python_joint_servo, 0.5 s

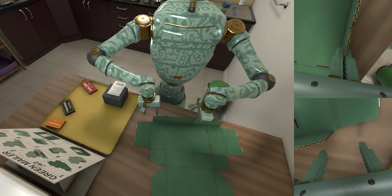R joints 87 47 -95 116 101 -88 97, 436 -164 43, 4 12 -99, 0 -99 -12, 60. L joints 75 29 -76 101 107 -110 14, 473 87 55, -1 -11 -99, -100 0 1, 3. Torso joints 279. Base. Camera 876 -160 702, -64 -4 -77, -8 100 2
right.servo_j([1.512, 0.814, -1.658, 2.032, 1.757, -1.529, 1.697])
right.gripper.move(0.060)
left.servo_j([1.310, 0.502, -1.320, 1.767, 1.874, -1.920, 0.249])
left.gripper.move(0.003)
torso.move(0.279)
base.move(0.000, 0.000, 0.000)

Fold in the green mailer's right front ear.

right.servo_j([1.484, 0.567, -1.594, 1.634, 1.847, -1.475, 1.498])
left.servo_j([1.305, 0.509, -1.319, 1.783, 1.862, -1.913, 0.253])
left.gripper.move(0.005)
